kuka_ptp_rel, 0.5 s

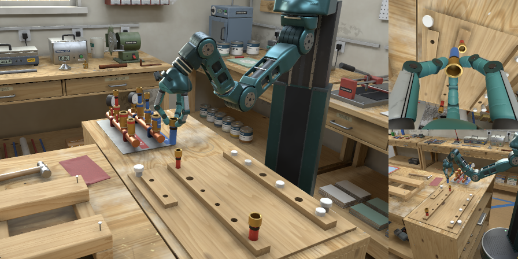R joints 18 55 89 -19 -102 -161, 606 -204 194, 7 -2 -100, -68 73 -7, 23, tips 0 -18 151, 18 10 151, -18 10 151. Torso joints 625. Base. Camera 1510 380 594, -81 -46 -37, -50 87 3

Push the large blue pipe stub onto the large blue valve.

PTP_REL {A1 11.58, A2 3.46, A3 3.44, A4 1.15, A5 -5.33, A6 -3.40}
GRIP(23.9)
